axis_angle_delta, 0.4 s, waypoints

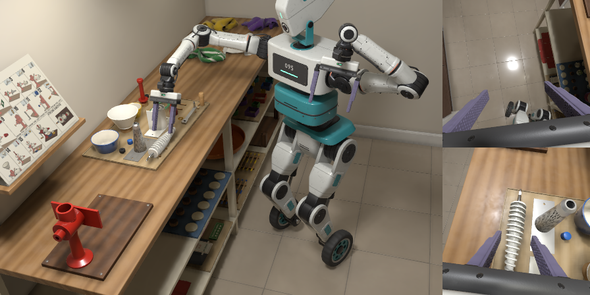R 638 -292 86, 42 22 -88, 47 -88 0, 68. L 296 345 323, 30 0 -96, 48 -86 15, 128. Base. Camera 1585 1373 1264, -50 -66 -56, -77 64 -7

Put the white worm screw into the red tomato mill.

right position: 0.5 0.7 -5.6; rotation: 0.67 -0.74 -0.01 0.3
left position: 0.0 0.0 0.0
base: 0.0 0.0 0.0
